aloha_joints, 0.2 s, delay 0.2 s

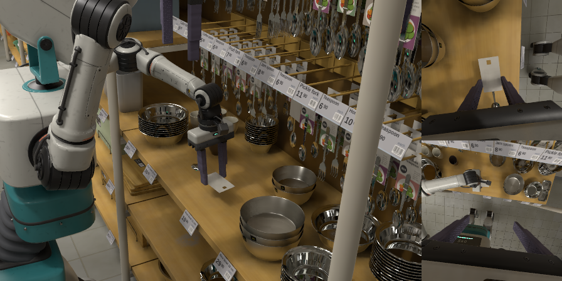R joints 167 12 -133 63 -19 115 -143, 346 -138 520, 0 0 -100, 0 -100 0, 128. L joints 101 5 -106 76 -80 76 -16, 507 -19 75, 8 -1 -100, -99 -10 -8, 54. Torso joints 309. Camera -100 -1120 829, 42 79 -45, 88 -47 2
[1.756, 0.088, -1.857, 1.318, -1.388, 1.320, -0.279, 0.42, 2.918, 0.212, -2.324, 1.106, -0.338, 2.008, -2.495, 1.00, 0.309]

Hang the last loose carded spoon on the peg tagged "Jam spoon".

[1.878, 0.067, -1.849, 1.378, -1.470, 1.282, 0.062, 0.39, 2.918, 0.211, -2.324, 1.105, -0.338, 2.008, -2.494, 1.00, 0.309]
